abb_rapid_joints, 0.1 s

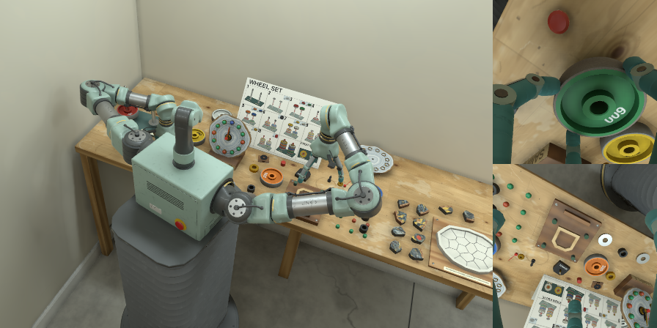R joints 136 63 -103 116 -109 134 86, 355 -326 313, 0 0 -100, -17 99 0, 142, tips 0 -82 147, 71 41 147, -71 41 147. L joints 87 75 -94 139 -129 103 115, 316 325 57, 0 0 -100, 12 99 0, 82, tips 0 60 146, 19 -14 144, -53 -33 146. Torso joints 363. Base. Camera -765 -637 1409, 63 33 -70, 55 -83 10
T_ROB_R: MoveAbsJ [135.9,62.8,-103.2,116.3,-108.6,133.8,86.1], vmax, fine, tool0;
T_ROB_R: g_MoveTo 142.1;
T_ROB_R: Set_thumb [0.0,-81.9,146.7];
T_ROB_R: Set_index [70.8,40.8,146.7];
T_ROB_R: Set_middle [-70.7,40.8,146.7];
T_ROB_L: MoveAbsJ [87.0,74.8,-94.5,138.8,-128.6,103.3,114.8], vmax, fine, tool0;
T_ROB_L: g_MoveTo 81.9;
T_ROB_L: Set_thumb [0.0,60.3,146.4];
T_ROB_L: Set_index [19.4,-13.8,143.7];
T_ROB_L: Set_middle [-53.1,-33.4,146.2];
Set_torso [362.7];
Set_base [0.0,0.0,0.0];

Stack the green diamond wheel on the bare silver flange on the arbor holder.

T_ROB_R: Set_thumb [0.0,-81.8,146.7];
T_ROB_R: Set_index [70.7,40.8,146.8];
T_ROB_L: MoveAbsJ [95.1,75.5,-89.9,136.3,-122.7,112.8,109.3], vmax, fine, tool0;
T_ROB_L: g_MoveTo 66.9;
T_ROB_L: Set_thumb [0.0,40.9,145.6];
T_ROB_L: Set_index [12.6,-10.3,141.3];
T_ROB_L: Set_middle [-33.5,-10.4,144.4];
